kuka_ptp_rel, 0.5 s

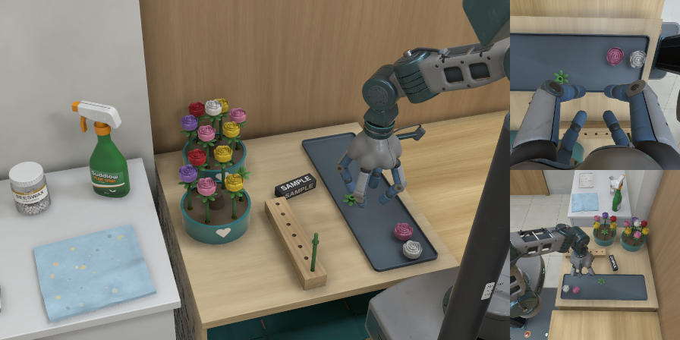R joints 44 -85 4 124 0 52 -95, 408 80 116, 0 0 -100, -72 70 0, 50, tips 0 -35 157, 35 0 157, 0 34 157, -35 0 157. Torso joints 534. Base. Camera -561 643 1059, 74 -24 -63, -29 -96 2

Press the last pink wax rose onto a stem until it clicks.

PTP_REL {A1 8.71, A2 -2.49, A3 -3.89, A4 14.67, A5 -0.20, A6 -10.79, A7 -3.57}
GRIP(50.1)
